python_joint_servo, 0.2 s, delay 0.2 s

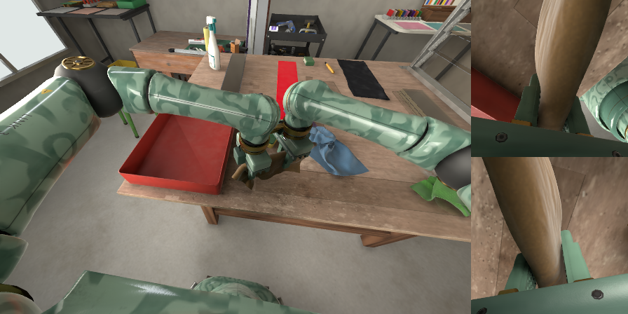R joints 89 27 -81 99 118 -117 -8, 501 -95 88, -1 -1 -100, 89 46 -1, 26. L joints 104 13 -101 102 118 -96 55, 446 5 85, 1 0 -100, -89 -46 -1, 19. Torso joints 243. Base. Head 8 52. Camera 182 10 490, 61 9 -79, 14 -99 0
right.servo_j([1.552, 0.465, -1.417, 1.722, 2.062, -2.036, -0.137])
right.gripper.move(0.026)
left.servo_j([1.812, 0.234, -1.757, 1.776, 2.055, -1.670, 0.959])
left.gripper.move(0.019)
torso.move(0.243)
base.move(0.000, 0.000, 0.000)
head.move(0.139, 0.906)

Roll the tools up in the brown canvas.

right.servo_j([1.536, 0.391, -1.386, 1.629, 2.047, -2.063, -0.337])
right.gripper.move(0.016)
left.servo_j([1.840, 0.244, -1.787, 1.800, 2.061, -1.631, 1.138])
left.gripper.move(0.010)
